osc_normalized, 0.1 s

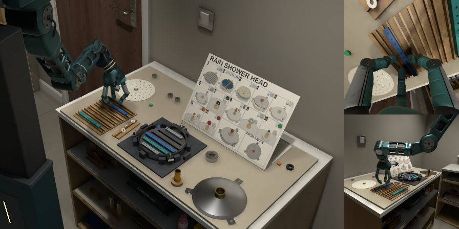R 507 0 64, 0 0 -100, -15 99 0, 29, tips 0 -23 152, 20 11 152, -20 11 152. Base. Camera -820 -784 1171, 74 29 -61, 39 -92 3

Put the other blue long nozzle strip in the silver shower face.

[-0.003, 0.002, -0.035, -0.002, -0.006, 0.007, 0.61, 0.000, 0.000, 0.000, 0.000, 0.000, 0.000, 0.000, 0.000, 0.000, 0.000, 0.000, 0.000]
